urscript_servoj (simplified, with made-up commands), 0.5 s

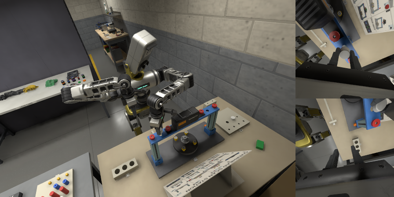R joints 140 42 -104 117 131 -93 165, 311 -141 1147, 0 0 -100, 100 -7 0, 39. L joints 105 1 -87 69 103 -99 -65, 453 -54 1073, 0 0 -100, 71 -70 0, 30. Torso joints 400. Base. Camera 907 -229 1685, -75 24 -61, 41 90 -16
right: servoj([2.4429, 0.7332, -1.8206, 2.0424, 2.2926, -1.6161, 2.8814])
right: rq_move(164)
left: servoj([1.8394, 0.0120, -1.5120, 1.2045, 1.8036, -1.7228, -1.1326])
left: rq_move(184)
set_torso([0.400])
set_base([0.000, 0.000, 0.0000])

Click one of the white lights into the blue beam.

left: servoj([1.8299, 0.0203, -1.5164, 1.2240, 1.7972, -1.7134, -1.1165])
left: rq_move(214)
set_base([0.000, 0.000, 0.0001])
